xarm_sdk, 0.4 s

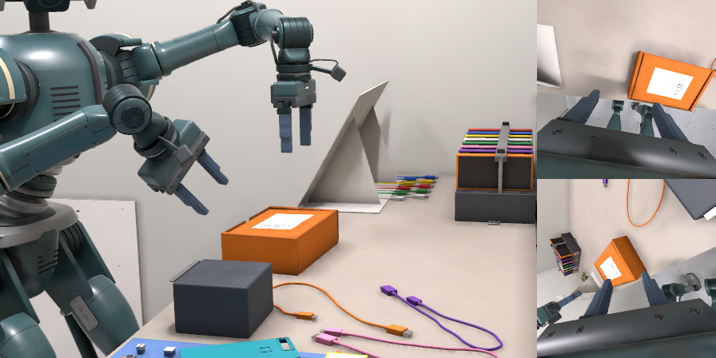R 483 -160 156, 27 64 -72, -28 -66 -70, 50. L 494 166 190, 1 -1 -100, 4 -100 1, 90. Base. Camera 1143 -1318 432, -42 89 -19, 90 43 -3
right.set_servo_cartesian([483.0, -159.7, 155.9, -135.8, -0.1, -22.7])
right.set_gripper_position(388)
left.set_servo_cartesian([494.3, 165.8, 189.5, 179.2, -0.3, 2.2])
left.set_gripper_position(696)
base.move(0.0, 0.0, 0.0)

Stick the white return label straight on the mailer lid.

right.set_servo_cartesian([483.3, -159.8, 156.0, -135.8, -0.2, -22.7])
left.set_servo_cartesian([493.1, 174.4, 193.8, 179.5, -0.1, 2.2])
